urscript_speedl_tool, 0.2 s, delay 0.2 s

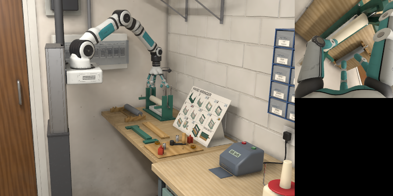R 69 539 2472, 1 100 -1, -91 1 -42, 63, tips 0 -40 147, 112 -37 129, 23 32 147, -23 32 146, -111 -36 131. Base. Camera 1598, 0 25 97, 100 -1 0

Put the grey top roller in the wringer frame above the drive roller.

speedl(in_tool([0.006, 0.225, 0.040, 0.02, -0.01, -0.06]), a=5)
rq_move(153)
set_thumb([0.000, 0.000, 0.000])
set_index([0.000, 0.000, 0.000])
set_middle([0.000, 0.000, 0.000])
set_ring([0.000, 0.000, 0.000])
set_little([0.000, 0.000, 0.000])
set_base([0.000, 0.000, 0.00])
